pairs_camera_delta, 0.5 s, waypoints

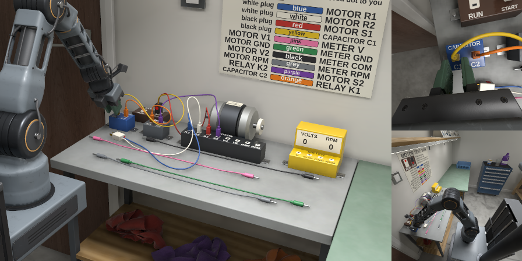R -273 -76 1644, 19 58 79, 91 20 -36, 19. Base. Camera 1492, 3 -91 -41

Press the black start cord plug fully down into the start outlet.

position x=-16 y=-83 z=-88 rotation rx=-7.2 ry=+1.1 rz=+4.6 grip=+14 | base forward=+0 left=+0 turn_left=+0.0
